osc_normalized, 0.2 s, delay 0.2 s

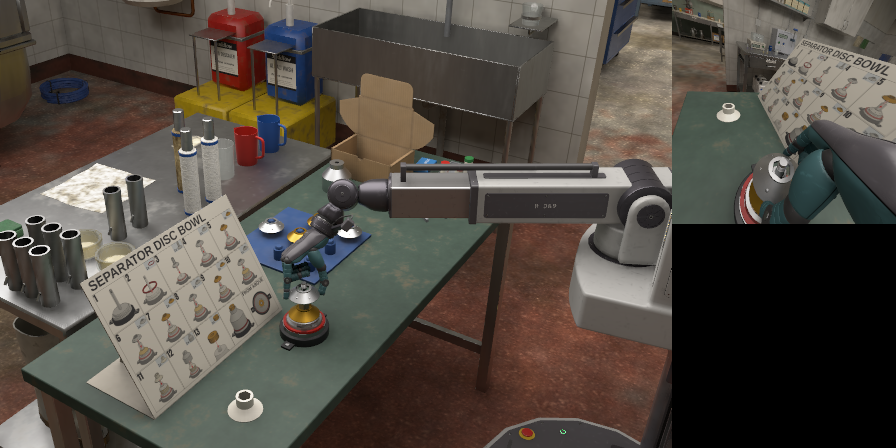R 682 346 108, -22 31 -93, 81 59 0, 38, tips 14 6 122, 15 85 123, 7 34 79, -8 29 72, -18 31 64. Base. Camera 96 1568 1077, 33 -80 -51, -92 -39 1

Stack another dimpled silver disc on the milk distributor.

[0.002, -0.005, -0.030, 0.000, 0.000, 0.000, 0.49, 0.000, 0.000, 0.000, 0.000, 0.000, 0.000, 0.000, 0.000, 0.000, 0.000, 0.000, 0.000, 0.000, 0.000, 0.000, 0.000, 0.000, 0.000]
